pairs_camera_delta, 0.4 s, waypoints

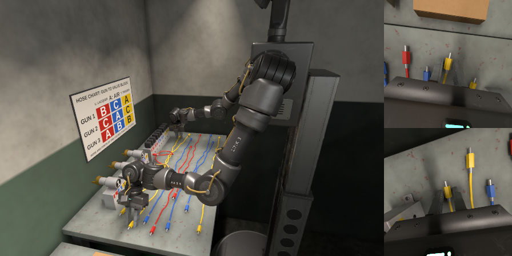R -94 64 1501, 9 75 65, 97 9 -24, 24. L -236 371 788, -9 99 11, -94 -12 31, 24. Base. Camera 1512, -2 -92 -39

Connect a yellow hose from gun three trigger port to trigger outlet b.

R: position x=+0 y=+1 z=+1 grip=-24 | L: position x=+0 y=+1 z=+0 rotation rx=+0.0 ry=-0.2 rz=-0.2 grip=-24 | base forward=+0 left=+0 turn_left=+0.0
